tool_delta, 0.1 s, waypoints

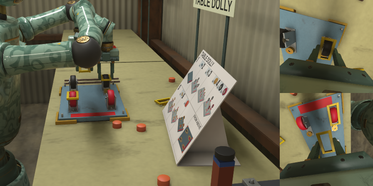R -207 333 1241, 0 100 0, -98 0 -18, 42. L -141 414 1402, 0 100 0, 98 0 18, 42. Base. Camera 495, 1 33 94, 100 -2 0

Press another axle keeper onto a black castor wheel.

R499501500500500500490 L500500498500500499515 B500499500
